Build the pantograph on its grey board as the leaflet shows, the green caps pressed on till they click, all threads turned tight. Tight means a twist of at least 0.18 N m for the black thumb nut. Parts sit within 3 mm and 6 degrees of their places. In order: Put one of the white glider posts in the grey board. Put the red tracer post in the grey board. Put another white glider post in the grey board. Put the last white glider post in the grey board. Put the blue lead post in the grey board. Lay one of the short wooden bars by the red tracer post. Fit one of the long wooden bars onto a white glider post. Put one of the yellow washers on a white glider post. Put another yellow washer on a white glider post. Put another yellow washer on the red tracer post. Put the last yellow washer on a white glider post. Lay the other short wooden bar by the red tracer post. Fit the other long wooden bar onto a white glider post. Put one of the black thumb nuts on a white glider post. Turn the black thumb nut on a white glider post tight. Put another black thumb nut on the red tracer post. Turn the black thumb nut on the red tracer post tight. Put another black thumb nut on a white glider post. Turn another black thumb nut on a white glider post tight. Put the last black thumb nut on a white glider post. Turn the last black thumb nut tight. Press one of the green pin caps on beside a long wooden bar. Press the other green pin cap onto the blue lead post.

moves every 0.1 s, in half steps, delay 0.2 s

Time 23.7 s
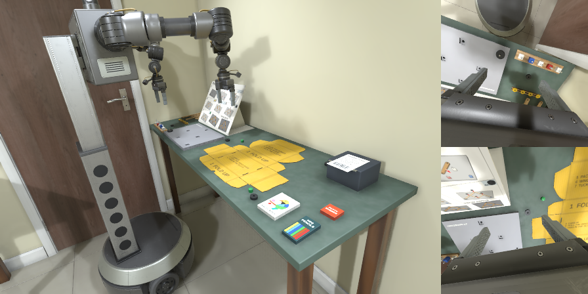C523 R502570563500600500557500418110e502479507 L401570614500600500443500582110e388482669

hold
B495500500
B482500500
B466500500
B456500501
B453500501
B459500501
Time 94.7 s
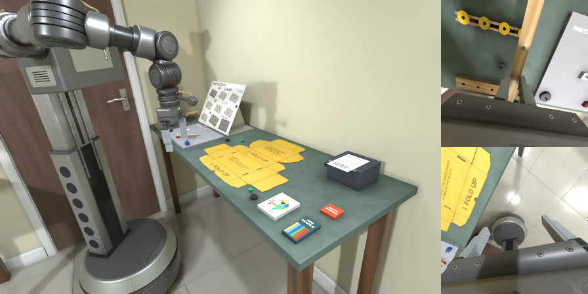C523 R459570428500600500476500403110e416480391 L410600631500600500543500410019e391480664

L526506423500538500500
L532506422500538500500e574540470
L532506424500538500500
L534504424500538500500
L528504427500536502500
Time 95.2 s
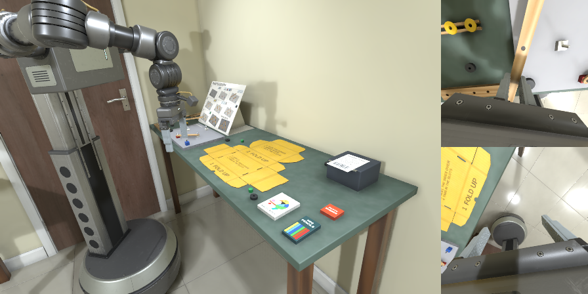C523 R459570428500600500476500403110e416479391 L417602611501600500510500400019e408491658

L526504435500532500500
L519504453500522500500
L512502469500514500500
L505500486
L500500496500502500500
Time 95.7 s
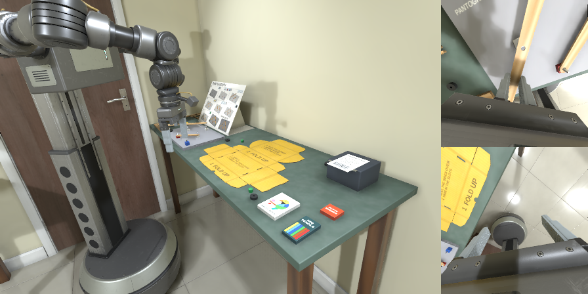C523 R459570428500600500476500403110e416479391 L423603596500600500485500401019e423498648

L500500500
hold
hold
L500502504
L502504508
L501504510
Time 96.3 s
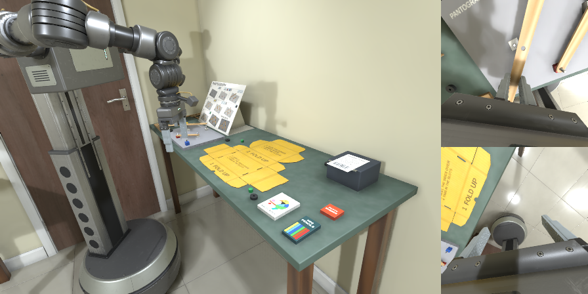C523 R459570428500600500476500403110e416479391 L423603595500600500484500401019e423498648

L501504510
L502504508
L502504508
L502504508
L502504508
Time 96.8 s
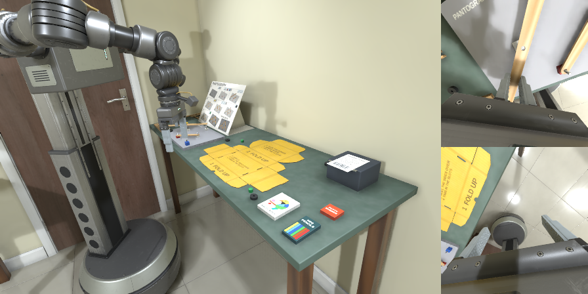C523 R459570428500600500476500403110e416479391 L423604598500600500484500401019e421498649

L500506506
L500510502
L500510500
L500510498
L498510500
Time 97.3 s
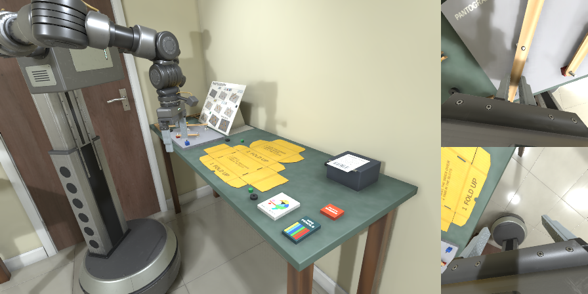C523 R459570428500600500476500403110e416479391 L424606599500600500484500401019e421499650

L498512500
L500510502
L502498500
hold
hold
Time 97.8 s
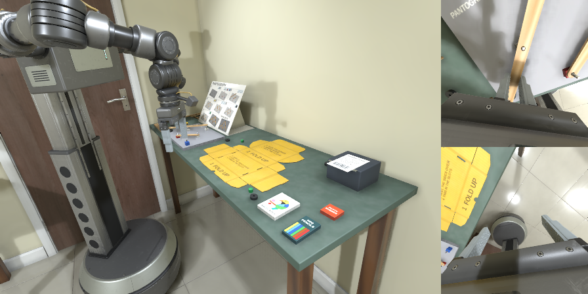C523 R459570428500600500476500403110e416479391 L423609599500600500484500401019e421500649

hold
L498500500
hold
L500494500
L500482496
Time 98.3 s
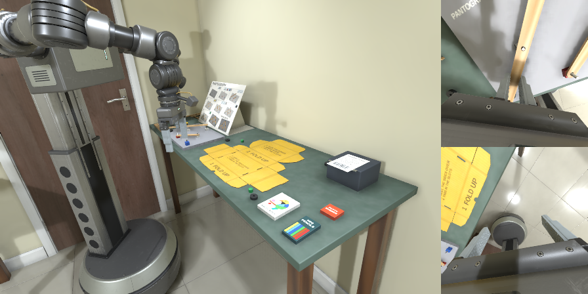C523 R459570428500600500476500403110e416479391 L424608599500600500484500401019e421499649

L499476490
L495480484
L497488482
L499496488
hold
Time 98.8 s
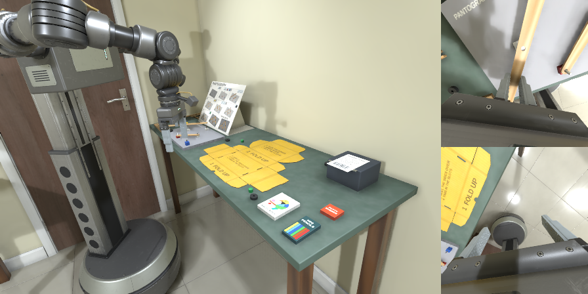C523 R459570428500600500476500403110e416479391 L423603597500600500484500401019e422498649

hold
hold
L500500502
L500502504
L502504506
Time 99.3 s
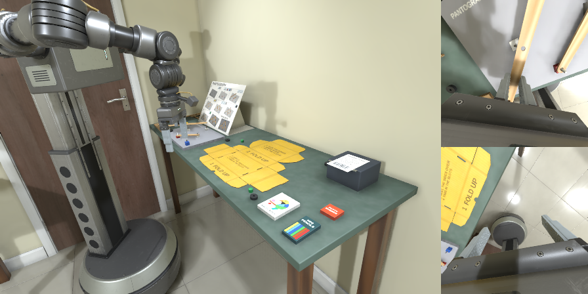C523 R459570428500600500476500403110e416479391 L423603596500600500484500401019e422499648

L502504508
L502504508
L502504508
L502504508
L502504508
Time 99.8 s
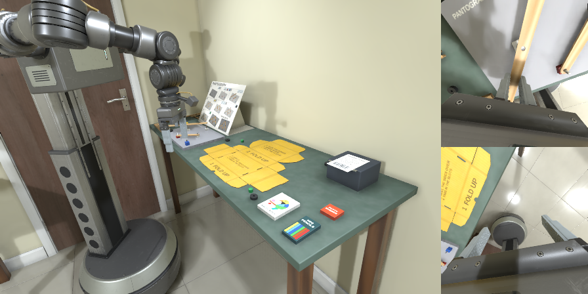C523 R459570428500600500476500403110e416479391 L423604598500600500484500401019e421498649

L500504506
L500506502
L500510500
L500510500
L498510500
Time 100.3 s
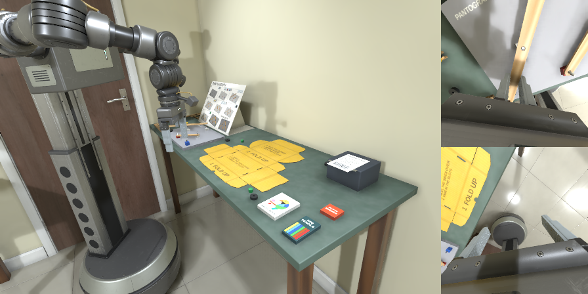C523 R459570428500600500476500403110e416479391 L424606599500600500484500401019e420499650

L498510500
L500510500
L500510500
L500510500
L500510500
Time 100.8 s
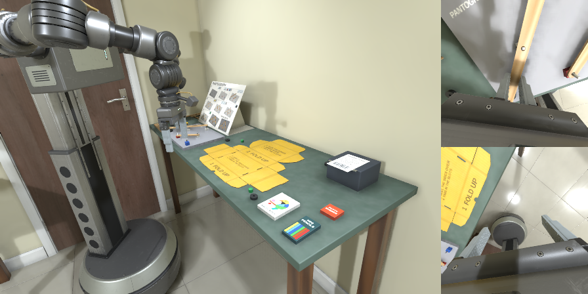C523 R459570428500600500476500403110e416479391 L423609599500600500484500401019e421500649

L500510500
L500508498
L500506498
L500504500
L500504500500500498500
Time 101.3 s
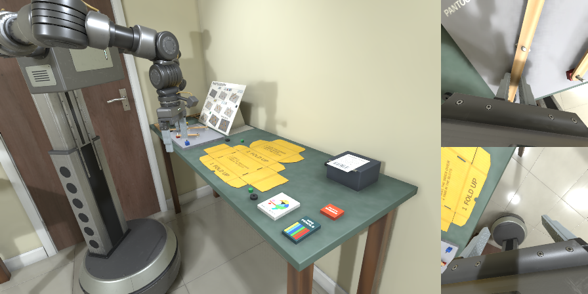C523 R459570428500600500476500403110e416479391 L423611599500600500484500401019e421502648

L500502500
hold
L500502500500500498510
hold
hold
hold
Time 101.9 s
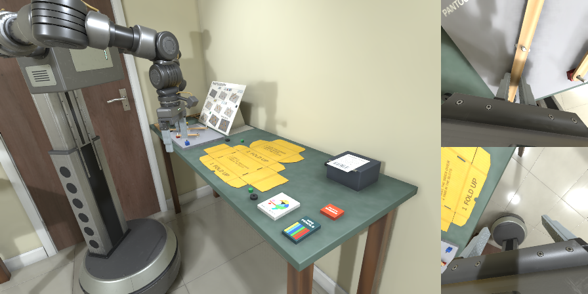C523 R459570428500600500476500403110e416479391 L423612599500600500483500401019e421502648

L500488500
L500464500
L500444506
L497436518
L494448534500506502507
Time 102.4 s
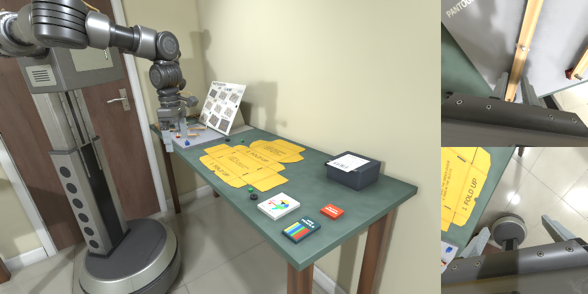C523 R459570428500600500476500403110e416479391 L424607599501600500483500401029e420498650

L493472550500518502500
L490492570500530500500
L487502593500536500500
L484506609500538500500
L484508613500538500500
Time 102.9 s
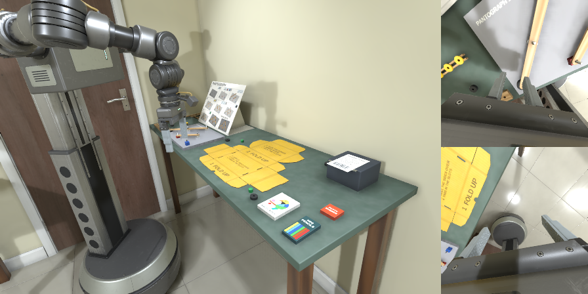C523 R459570428500600500476500403110e416479391 L422598612500600500468500405036e405488660

L484508611500540500500
L486508611500540500500
L486506611500538500500
Re500500502 L486506613500540500500e459482508
L486506609500538498500
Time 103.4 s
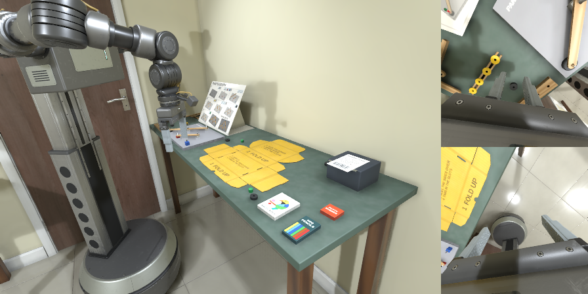C523 R459570428500600500476500403110e416479391 L418600642500600500437500422036e390478665

L484508605500536498500
L487506591500532500500
L490504570500526500500
L495502546500518500500
L496502528502510500500
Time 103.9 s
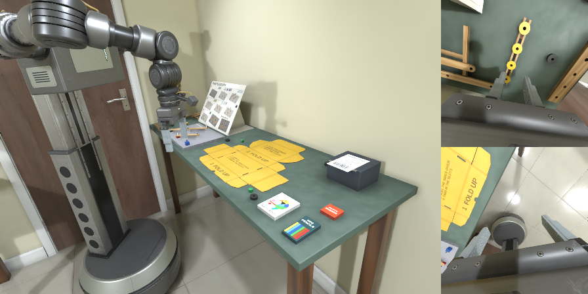C523 R459570428500600500476500403110e416479391 L414602669500600499416500446036e385477666

L499502514
L498500506
L498500502500500500500
hold
hold
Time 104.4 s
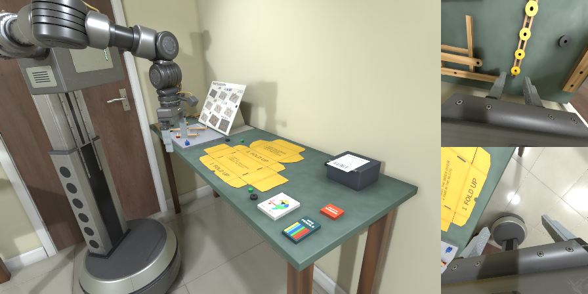C523 R459570428500600500476500403110e416479391 L413602675500600500413500451036e386477666

L498518500
L496536500
L496546498
L498546500
L500540498
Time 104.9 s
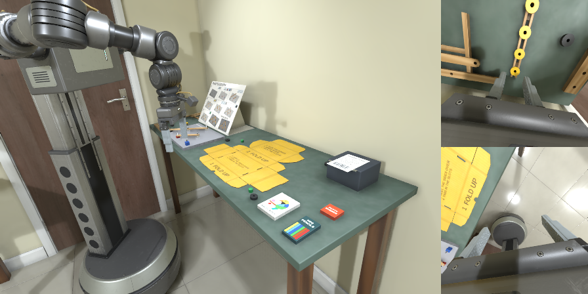C523 R459570428500600500476500403110e416479391 L413607675500600500413500451036e390481665

L500528498
L498516498
L498504500
hold
L500498500500500500464
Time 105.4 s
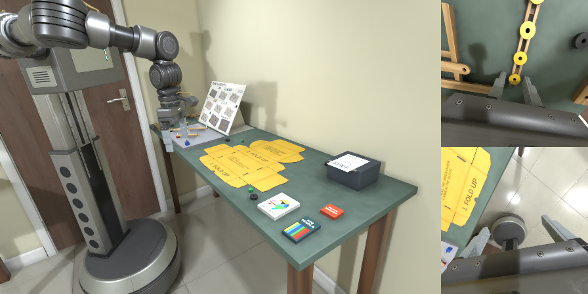C523 R459570428500600500476500403110e416479391 L412615674500600500413500451036e395486663

hold
hold
L500500500
hold
hold
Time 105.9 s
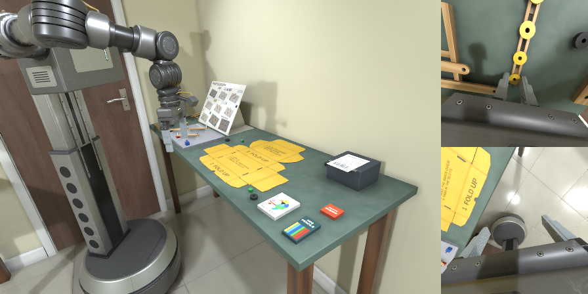C523 R459570428500600500476500403110e416479391 L412615675500600500413500451023e395486663

L500478500
L500452498
L503428490
L505422480500498500500
L508440466500492500500
L515466453500482500500
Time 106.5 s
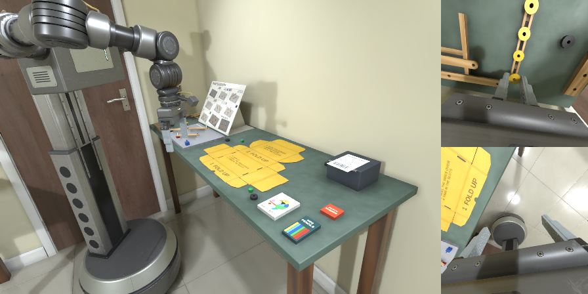C523 R459570428500600500476500403110e416479391 L413602673500600500413500451023e386476666

L524490429500472502500
L529504412498468502500
L532508400500466500500
L532508396500466500500
L532506394500466500500
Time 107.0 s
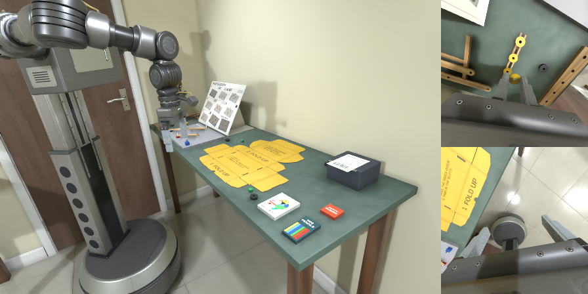C523 R459570428500600500476500403110e416479391 L419599653500600500427500432023e387477665

L532508394500466500500
L532508396500464500500
L532508396498464500500e570538474
L532508396500466500500e580536466
L532508396500466500500e580544458
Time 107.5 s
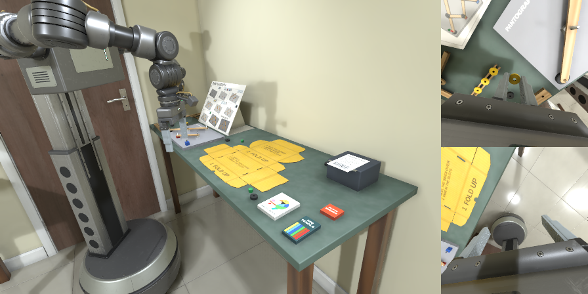C523 R459570428500600500476500403110e416479391 L427601625500600500452500412023e402487661

L530508402500466500500e577542456
L525506411500470500500e569540454
L522504431500476500500e556530459
L513504453500484500500
L508502470500490500500
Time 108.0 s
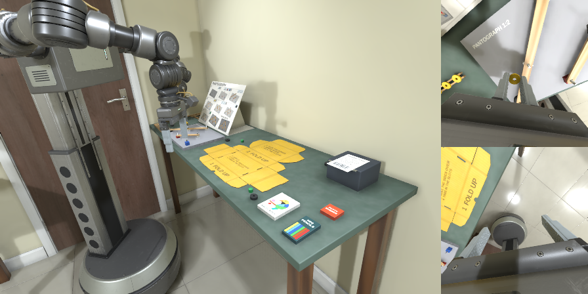C523 R459570428500600500476500403110e416479391 L435603601500600500478500402023e421497650

L503500484500494500500
L502500492
hold
hold
hold
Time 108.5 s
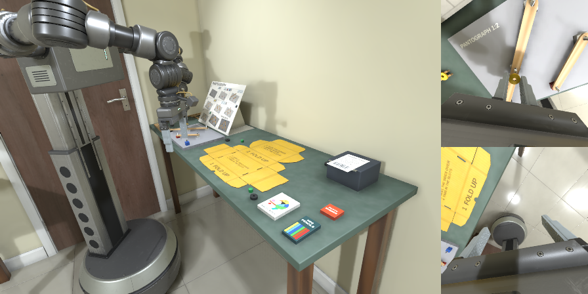C523 R459570428500600500476500403110e416479391 L436603597500600500483500401023e425499647

L502502500
L504504500
L506504498
L506504498
L508506498
L508506498
L504506498
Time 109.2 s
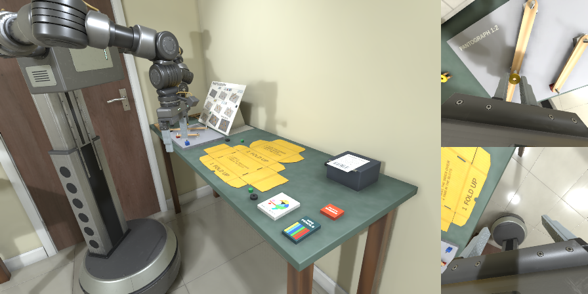C523 R459570428500600500476500403110e416479391 L438604597500600500483500401023e426499646

L502508500
L500510500
L500510500
L500510500
L500508500
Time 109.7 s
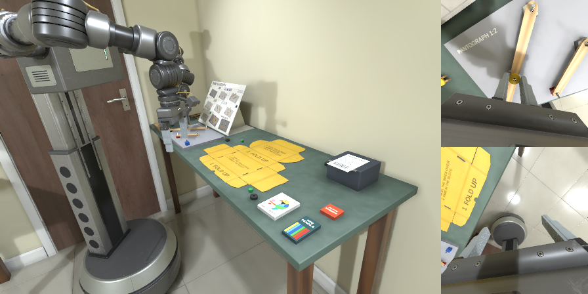C523 R459570428500600500476500403110e416479391 L439606597500600500483500401023e426501645

L500508500
L500510500
L498510500
L498510500
L500508500
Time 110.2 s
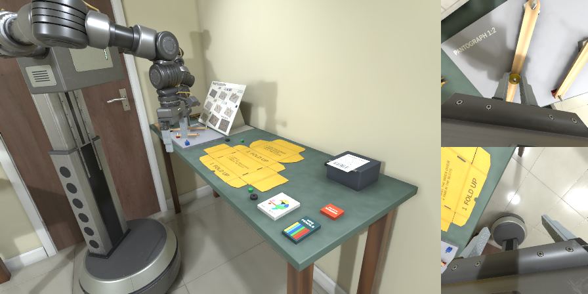C523 R459570428500600500476500403110e416479391 L439609597500600500483500401023e426502644

hold
L500500500
hold
hold
hold
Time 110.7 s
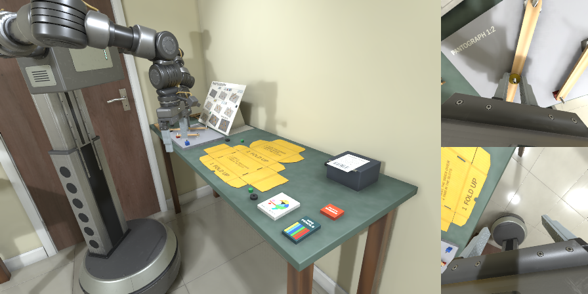C523 R459570428500600500476500403110e416479391 L438610597500600500483500401023e426502644

hold
hold
L500500500500500500511
hold
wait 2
L500494500
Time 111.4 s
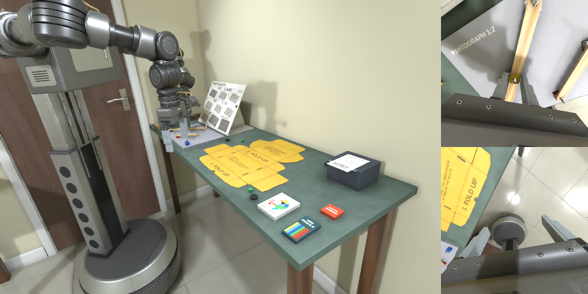C523 R459570428500600500476500403110e416479391 L439610597500600500483500401034e426502644

L500474500
L500454502
L495444514
L490448528500502500503
L485470545500514500500
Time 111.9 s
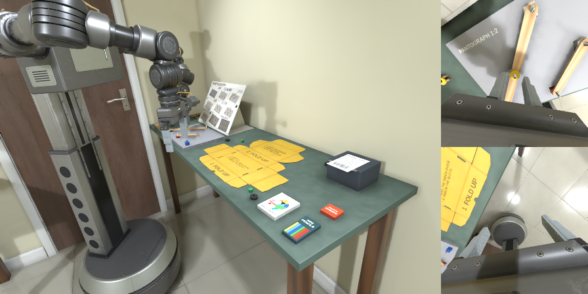C523 R459570428500600500476500403110e416479391 L438602598500600500483500401034e424498647

L483490559500528500500
L476502579500536500500
L471506594500538500500
L468508600500538500500
L468508600500538500500
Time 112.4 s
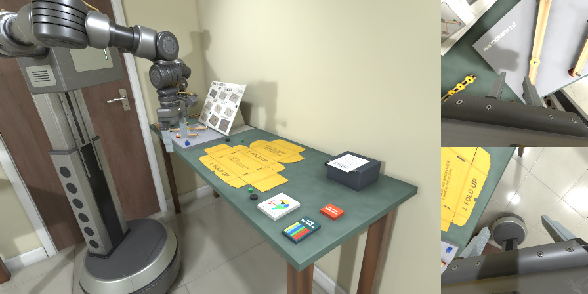C523 R459570428500600500476500403110e416479391 L433599615500600500460500408037e410490657

L468508600500538500500
L470506600500538500500
L470506600500538500500
L470508598500538500500
L471508594500538500500
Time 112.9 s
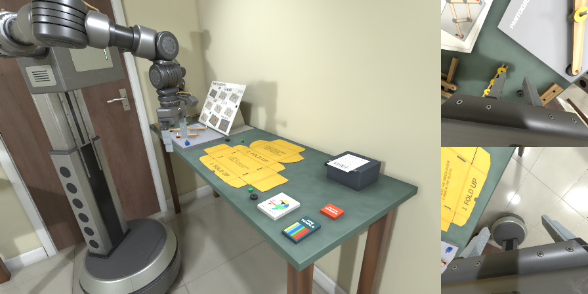C523 R459570428500600500476500403110e416479391 L425601642500600500431500427037e394481664

L473506589500534500500
L478504571500526500500
L485502551500520500500
L492502530500512500500
L495500516502506500500
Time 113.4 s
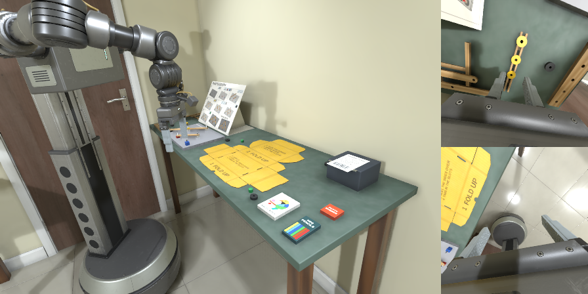C523 R459570428500600500476500403110e416479391 L419602663500600499414499449037e389478665

L498500506
hold
L500500500
hold
L500504500
L500520500
L498538498
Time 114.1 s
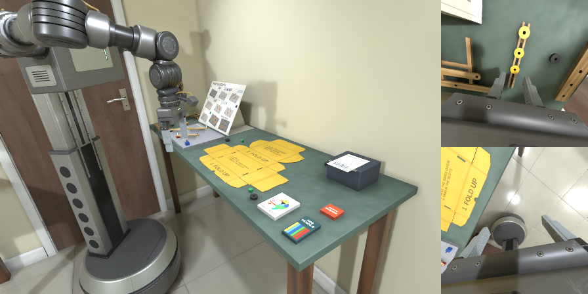C523 R459570428500600500476500403110e416479391 L418602665500600500413500451037e389478665

L498546498
L500546500
L500538500500500498500
L500528498
L498514500
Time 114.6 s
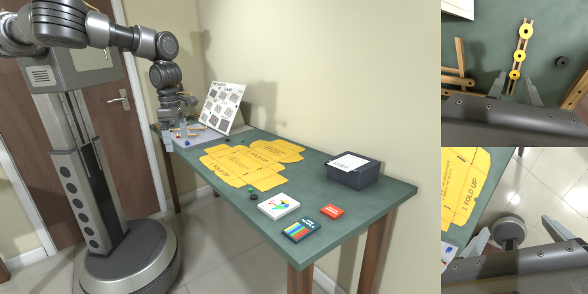C523 R459570428500600500476500403110e416479391 L418613665500600500413500451037e396485663

hold
hold
L500498500500500500463
hold
hold
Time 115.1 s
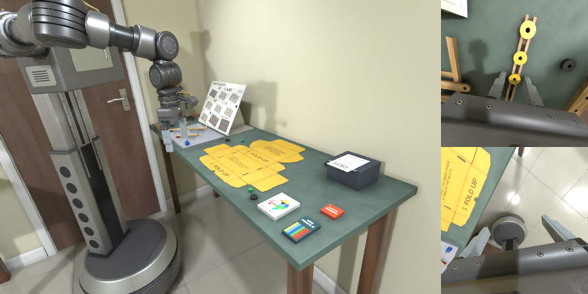C523 R459570428500600500476500403110e416479391 L418615665500600500413500451037e397486663

hold
hold
hold
L500476500
L500448498
L505426490e453454513
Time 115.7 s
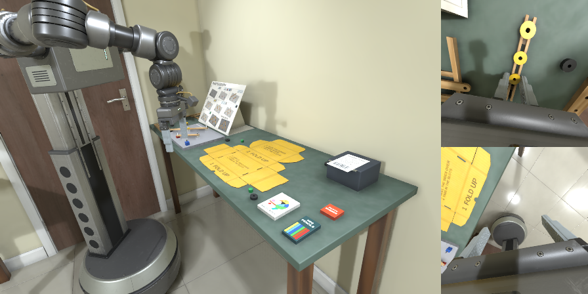C523 R459570428500600500476500403110e416479391 L418613665500600500413500451023e396485663

Re500502502 L513422479e451460511
L522442463498490500500
L533470450500478502500
L546494430500470502500
L559506413500468500500
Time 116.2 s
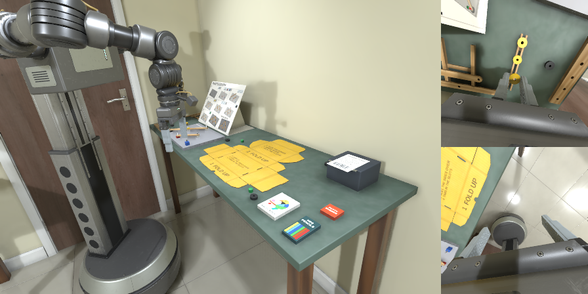C523 R458570428500600500476500403110e416479391 L422598658500600500417500445023e388477665

L563510405500468500500
L564508403500468500500
L564506403500466500500
L564506403500466500500e580536464
L563508405500466500500
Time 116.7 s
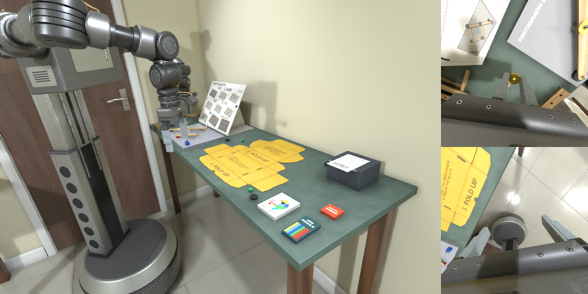C523 R459570428500600500476500403110e416479391 L439600634500600500437500422023e404487660

L564508403500466500500
L564508403500466500500
L563506405500466500500
L559506409500466500500
L553506415500470500500
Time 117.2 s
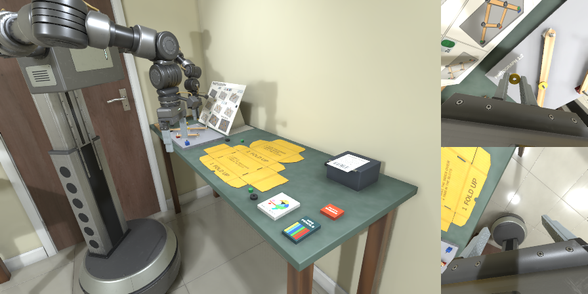C523 R459570428500600500476500403110e416479391 L455602608500600500464500407023e425496647

L542506436500478500500
L529504456500484498500
L517502475500490498500e521500479
L509500484500494500500e515496487
hold
